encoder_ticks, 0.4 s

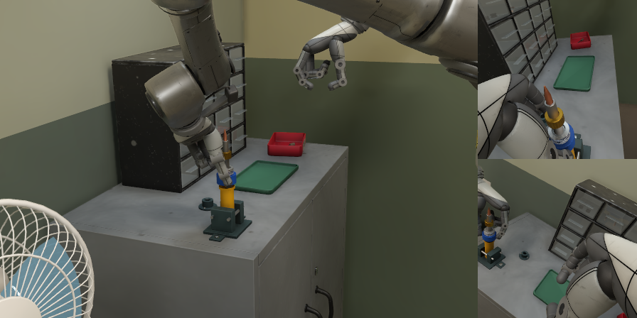R joints 69 66 -49 125 -104 69 -121, 493 -95 1139, -9 22 -97, 93 37 0, 16, tips 16 28 122, 18 74 124, 7 47 80, -11 43 71. L joints 104 69 -121 118 133 -14 -8, 554 172 1012, -28 -28 -92, -71 71 0, 21, tips 14 -25 134, 16 -76 135, 7 -47 80, -11 -43 71. Torso joints 778. Base. Camera -66 1000 1364, 55 -78 -30, -82 -57 -2
2836,2801,1491,3475,861,2837,671,16,16,28,122,18,74,124,7,47,80,-11,43,71,3228,2829,676,3396,3561,1894,1952,21,14,-25,134,16,-76,135,7,-47,80,-11,-43,71,778,0,0,2048

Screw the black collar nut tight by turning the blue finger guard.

2836,2800,1491,3474,861,2836,670,16,16,28,122,17,73,124,7,47,80,-11,43,71,3117,2840,835,3338,3580,1740,1837,3,16,-47,129,19,-56,130,7,-47,76,-11,-43,68,778,0,0,2048
